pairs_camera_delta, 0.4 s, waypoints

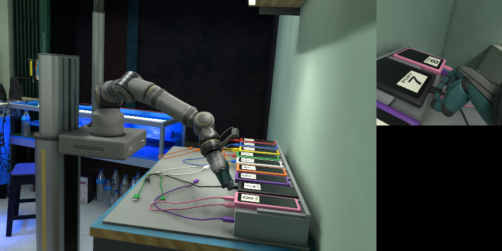R 122 176 956, 47 88 5, -23 18 -96, 3, tips 13 28 90, 15 49 92, 6 38 53. Base. Camera 1250, 6 -98 -17

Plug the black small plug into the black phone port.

position x=+2 y=+0 z=+1 rotation rx=+0.0 ry=-0.1 rz=-0.1 grip=+1 thumb thumb_x=+0 thumb_y=-2 thumb_z=+0 index index_x=+0 index_y=+1 index_z=+0 middle middle_x=+0 middle_y=+0 middle_z=+1 | base forward=+0 left=+0 turn_left=+0.0
